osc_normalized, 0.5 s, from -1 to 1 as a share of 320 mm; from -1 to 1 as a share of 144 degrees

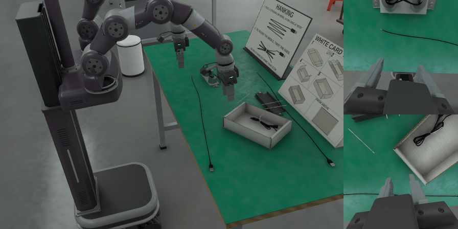R 552 -282 104, 11 -2 -99, -2 -100 1, 40. L 442 57 124, 1 0 -100, -16 -99 0, 80. Base. Camera 77 -1388 838, 17 81 -56, 97 -25 -7

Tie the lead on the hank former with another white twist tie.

[0.010, 0.000, -0.004, 0.000, 0.001, 0.000, 0.15, 0.010, 0.001, -0.005, 0.000, 0.001, 0.000, -0.70, 0.370, 0.019, -0.003]
